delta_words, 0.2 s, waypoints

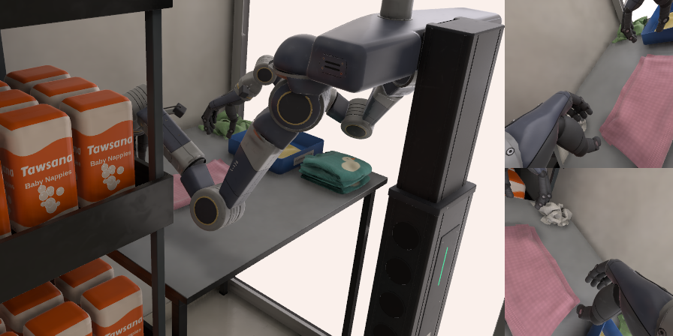R -61 640 1550, -5 100 2, -95 -6 30, 44, tips 15 17 124, 21 77 125, 4 76 125, -12 77 121, -28 79 110. L -256 640 1340, -2 100 6, 31 6 -95, 45, tips 15 -17 125, 21 -77 126, 4 -77 126, -13 -77 122, -28 -79 109. Base. Camera 1560, 2 44 90, 100 -6 0

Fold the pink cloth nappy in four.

R left 8 down 24 near 6 cw 5 tipright 1 close 7t500503500i500497500m500499500r500499500l500499500 L right 6 down 25 away 9 tipnear 1 ccw 5 close 2t500499500i500502500m500500500r500501500l500502500 B500500500
